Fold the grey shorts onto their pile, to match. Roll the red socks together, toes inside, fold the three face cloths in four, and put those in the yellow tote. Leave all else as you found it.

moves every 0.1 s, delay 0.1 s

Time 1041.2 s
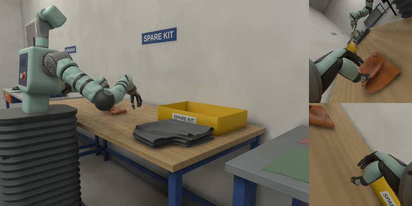C509 R470556589506599512547486587037t513514604i517564605m503564605e443532492 L411558678519595477439530573035t513485604i518437606m503437605e328534671

L503484492509500507500
L504486493507500506500
L503490494505500504500
L501494496
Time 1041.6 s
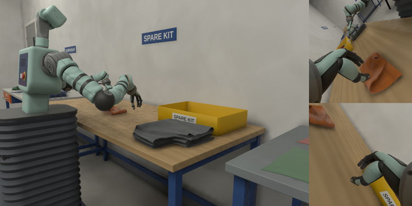C509 R470556589506599512547486587037t513514604i517564605m503564605e443532492 L412553676510599488436515576035t513485604i518437606m503437605e330530674

hold
hold
hold
L499502504498500498500t500496500i500506500m500505500
L498506509495500496500
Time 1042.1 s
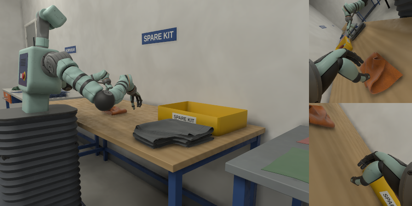C509 R470556589506599512547486587037t513514604i517564605m503564605e443532492 L413552675510599489436515576035t513485604i518437606m503437605e330529675

L497511513492500494500t500496500i500506500m500505500
L496514516491500492500t500496500m500504500
L497515514490500491500i500502500
L499515511490500491500t500497500
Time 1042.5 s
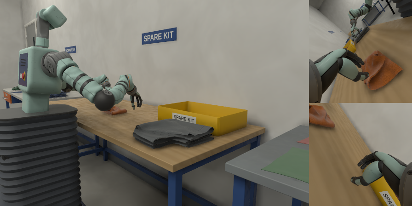C509 R470556589506599512547486587037t513514604i517564605m503564605e443532492 L412558681519595477439530573024t513480604i518444606m503443605e330531673

L500516508490500492500t500497499i500504499m500502499
L501516504491500493500t501489497i500508497m500505498
L502516501492500493500t500499500i500501500m500501500
L503517500492500493500t500494499i500503499m500502500
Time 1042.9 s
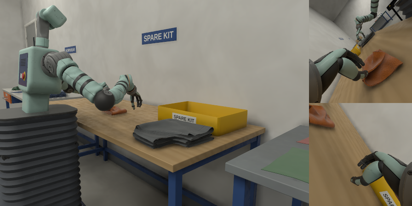C509 R470556589506599512547486587037t513514604i517564605m503564605e443532492 L413565684530588462444548567012t513473603i518450604m503447604e334533670

L504515498492499493500t499504502i500495502m500497501
L504512496493499494500i500496501
L504508494495500495500
L504504493497500497500
